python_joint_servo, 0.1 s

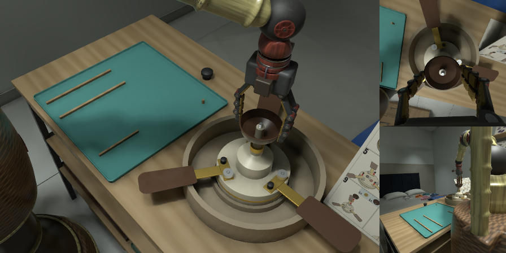R joints 38 47 15 50 0 67 118, 649 -485 226, 0 0 -100, 40 -91 0, 96. Torso joints 254. Base. Camera 169 -857 868, 40 54 -74, 79 -61 -1
arm.servo_j([0.667, 0.819, 0.263, 0.874, 0.005, 1.177, 2.056])
arm.gripper.move(0.096)
torso.move(0.254)
base.move(0.000, 0.000, 0.000)

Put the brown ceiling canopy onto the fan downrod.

arm.servo_j([0.667, 0.832, 0.279, 0.879, 0.005, 1.140, 2.056])
arm.gripper.move(0.087)
